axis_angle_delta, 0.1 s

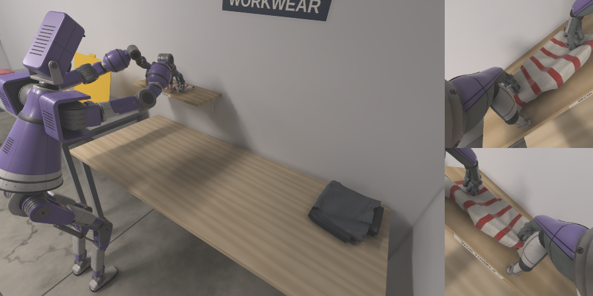R 712 -135 1151, 2 0 -100, 99 17 2, 70, tips 15 4 125, 21 89 125, 4 89 126, -13 90 122. L 717 62 1150, 2 0 -100, -100 9 -2, 70, tips 15 -4 124, 21 -89 125, 4 -89 125, -12 -90 121. Base. Camera -371 -1121 1639, 74 42 -53, 53 -85 7

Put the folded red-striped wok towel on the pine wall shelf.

right position: 0.0 0.0 0.2; gripper: 7.4; thumb: 0.0 -0.3 0.0; index: 0.0 0.4 0.0; middle: 0.0 0.4 0.0; ring: 0.0 0.4 0.0
left position: 0.0 0.0 0.2; gripper: 7.3; thumb: 0.0 0.2 0.0; index: 0.0 -0.2 0.0; middle: 0.0 -0.2 0.0; ring: 0.0 -0.2 0.0
